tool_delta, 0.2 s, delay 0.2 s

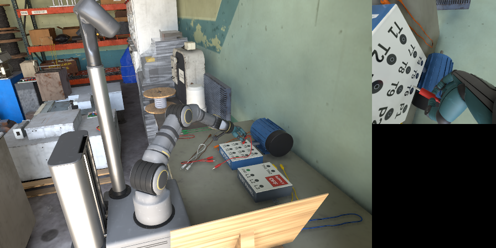R 278 646 1198, 68 67 -31, 45 -5 89, 1, tips 13 28 90, 16 46 92, 6 38 53. Base. Camera 764, -2 41 91, 100 6 0

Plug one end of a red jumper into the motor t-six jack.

R481529539499500500499t504520487i505480484m500500500 B500500500
